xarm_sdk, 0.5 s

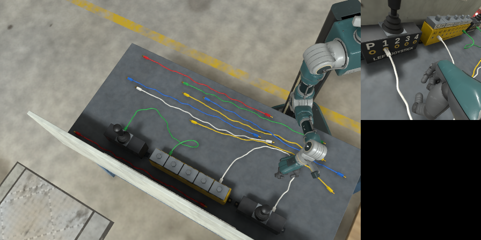R 414 -350 92, 27 2 -96, -17 -98 -7, 13, tips 17 27 106, 17 67 108, 6 43 74, -10 40 66, -21 39 59. Base. Camera 704 -775 1760, -39 1 -92, 23 97 -9
arm.set_servo_cartesian([413.8, -349.5, 91.8, -175.8, -14.9, -10.7])
arm.set_gripper_position(114)
arm.move_thumb(17.0, 27.0, 106.2)
arm.move_index(17.2, 66.7, 107.8)
arm.move_middle(6.0, 43.2, 73.8)
arm.move_ring(-9.7, 40.5, 65.9)
arm.move_little(-21.0, 39.3, 59.1)
base.move(0.0, 0.0, 0.0)

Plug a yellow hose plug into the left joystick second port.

arm.set_servo_cartesian([453.6, -233.0, 89.0, -177.8, -15.1, 4.9])
arm.move_thumb(17.0, 26.9, 106.2)
arm.move_index(17.0, 66.3, 107.8)
arm.move_middle(5.8, 43.0, 73.9)
arm.move_ring(-9.7, 40.6, 65.1)
arm.move_little(-21.5, 39.4, 58.6)
